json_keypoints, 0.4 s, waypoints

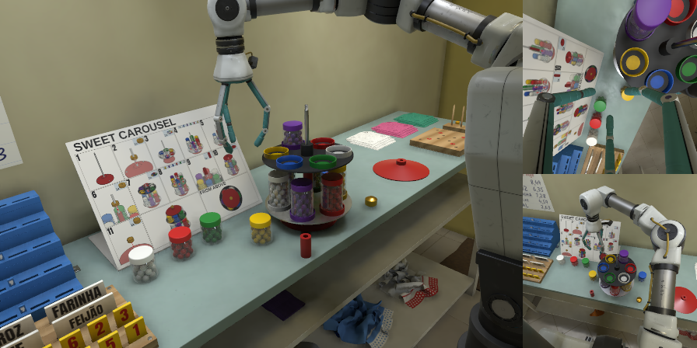R 577 108 222, 0 0 -100, -98 21 0, 65, tips 0 -38 199, 33 20 199, -34 20 199. Base. Camera -123 618 527, 71 -57 -41, -65 -76 -6
{"arm": {"points": [577.2, 108.5, 341.5, 618.1, 99.0, 221.4, 535.2, 116.8, 221.7], "thumb": [0.0, -38.5, 198.8], "index": [33.5, 19.6, 199.2], "middle": [-34.0, 19.5, 199.2]}, "base": [0.0, 0.0, 0.000]}

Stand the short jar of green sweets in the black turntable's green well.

{"arm": {"points": [584.1, 202.1, 276.4, 627.1, 200.6, 156.5, 541.7, 204.7, 156.3], "thumb": [0.0, -38.7, 198.8], "index": [33.7, 19.9, 199.2], "middle": [-33.6, 19.1, 199.3]}, "base": [0.0, -0.1, 0.000]}
